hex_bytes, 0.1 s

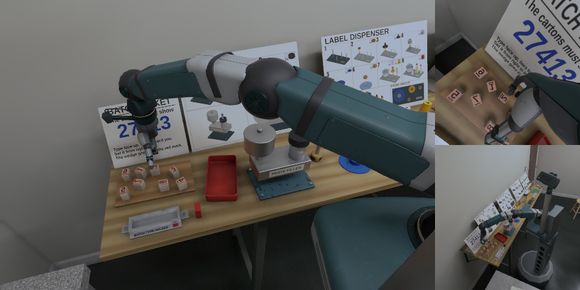R -229 511 520, 15 80 -58, -20 60 77, 52, tips 16 -12 123, 23 70 100, 6 40 64. Camera 576, -5 66 75, 100 7 0

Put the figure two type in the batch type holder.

7FE83684A8007F77F5752800800800800800800800800800
